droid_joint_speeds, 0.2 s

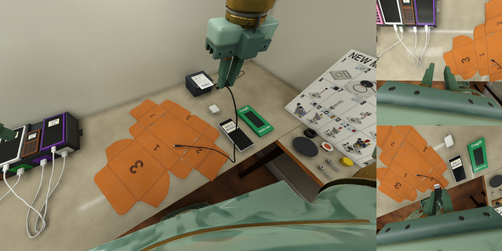R joints 134 47 -96 120 156 -116 111, 402 -185 1072, 0 0 -100, 2 -100 0, 15. L joints 145 70 -116 120 149 -118 88, 411 328 1036, 1 0 -100, 0 -100 0, 25. Torso joints 244. Base. Camera 175 -22 1266, 54 -15 -83, -28 -96 0

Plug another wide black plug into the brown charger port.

[0.00, 0.00, 0.00, 0.00, 0.00, 0.00, 0.00, 0.93, 0.00, 0.00, 0.00, 0.00, 0.00, 0.00, 0.00, 0.78, 0.000, 0.005, 0.091, 0.10]
